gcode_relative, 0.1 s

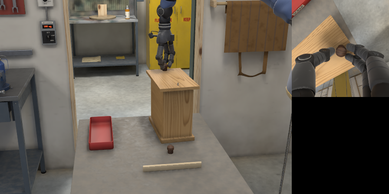R 721 -327 306, -1 2 -100, -42 -91 -1, 28, tips 0 -26 176, 15 24 178, -15 24 178. Base. Camera 668 1509 797, 8 -94 -34, -100 -8 -1

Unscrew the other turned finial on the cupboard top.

G91 G1 X0.0 Y-0.5 Z0.1 A-0.1 B0.2 C-10.4 S27.9
